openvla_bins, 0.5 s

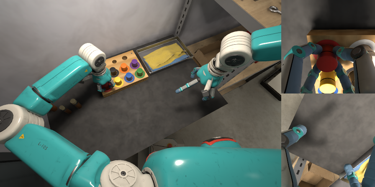R 235 -27 537, -4 40 92, -28 -88 37, 92, tips 0 -53 123, 96 0 108, 0 52 123, -96 0 109. L -171 -42 652, -2 40 91, -95 -30 11, 27, tips 0 20 123, 22 0 123, 0 -21 123, -18 0 123. Base. Camera 642, 4 -40 -91

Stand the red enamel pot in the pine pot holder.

128 128 128 128 128 128 187 128 128 128 128 128 128 128 128 128 128 128 128 128 129 130 128 128 128 26 128 134 130 134 130 131 130 119 132 122 129 131 128 128 128
